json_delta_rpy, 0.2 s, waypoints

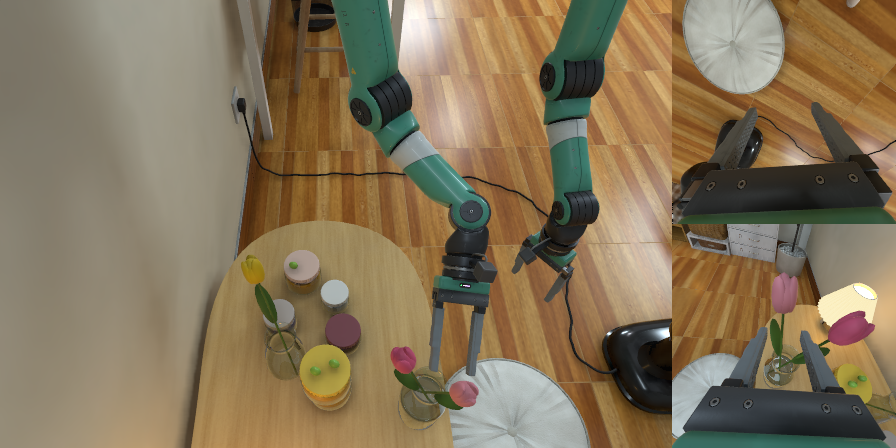R 448 -66 257, 84 -20 -51, -16 -98 13, 48. L 218 201 66, 9 -2 -100, -86 -51 -6, 80. Base. Camera 679 -256 991, -58 3 -81, 8 100 -2

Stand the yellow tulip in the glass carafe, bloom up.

{"right": {"position": {"x": -71.4, "y": -46.3, "z": 7.6}, "rotation": {"roll": 8.6, "pitch": -3.7, "yaw": -16.7}}, "left": {"position": {"x": 0.0, "y": 0.0, "z": 0.3}}, "base": {"forward": -0.4, "left": 0.0, "turn_left": 0.0}}
